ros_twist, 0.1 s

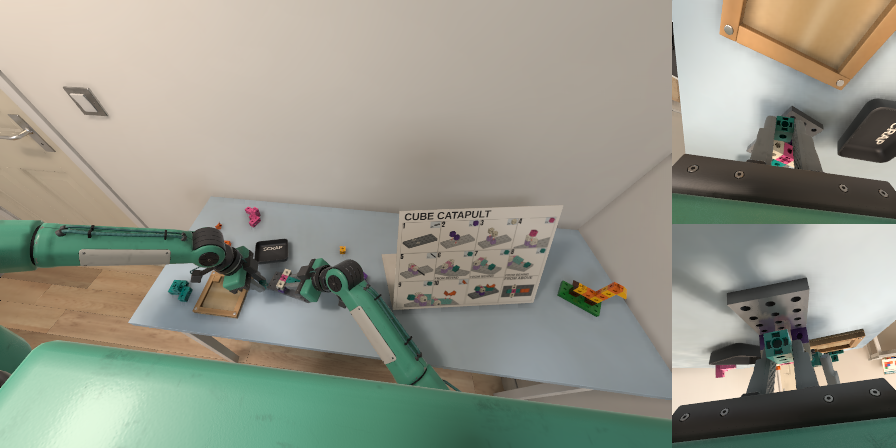R 444 175 823, 18 75 -64, -97 23 0, 19. L 422 263 833, 6 -34 -94, 97 23 -2, 20. Base. Head 6 50. Camera 131 11 1486, 64 7 -77, 11 -99 0

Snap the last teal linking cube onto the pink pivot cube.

right_twist: {linear: {x: 0.000, y: 0.000, z: 0.000}, angular: {x: 0.00, y: 0.00, z: 0.00}}
right_gripper: {position: 0.000}
left_twist: {linear: {x: 0.100, y: -0.011, z: 0.027}, angular: {x: -0.22, y: 0.10, z: -1.12}}
left_gripper: {position: 0.019}
cmd_vel: {linear: {x: 0.000, y: 0.000}, angular: {z: 0.00}}
head: {pan: 0.00, tilt: 0.00}
